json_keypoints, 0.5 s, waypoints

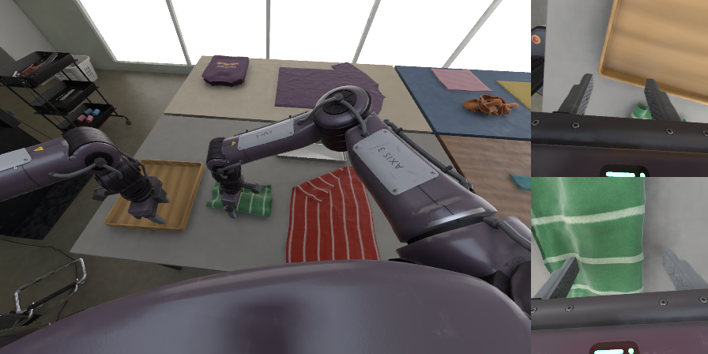R 440 60 835, 0 0 -100, -95 31 0, 104. L 399 289 923, 0 0 -100, 100 -1 0, 64. Base. Head -8 56. Camera 126 -7 1463, 55 -8 -83, -14 -99 0
{"right": {"points": [439.5, 59.8, 954.7, 498.5, 40.5, 834.8, 380.7, 78.7, 834.6]}, "left": {"points": [399.3, 289.4, 1043.3, 440.8, 289.1, 923.1, 357.1, 289.6, 923.4]}, "base": [0.0, 0.0, 0.000], "head": [-0.139, 0.979]}

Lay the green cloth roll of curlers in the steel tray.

{"right": {"points": [439.3, 59.8, 937.5, 498.6, 40.5, 817.7, 380.8, 78.6, 817.2]}, "left": {"points": [399.4, 289.4, 1042.7, 440.9, 289.1, 922.5, 357.1, 289.6, 922.8]}, "base": [0.0, 0.1, 0.000]}
